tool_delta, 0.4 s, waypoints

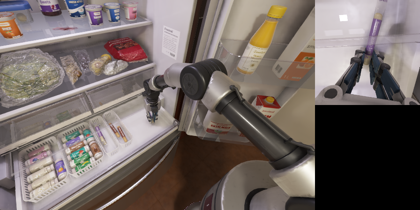R -5 682 556, 0 100 0, 93 0 36, 18. Camera 706, 3 71 70, 100 -4 0

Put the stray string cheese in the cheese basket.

R423513446500493497494
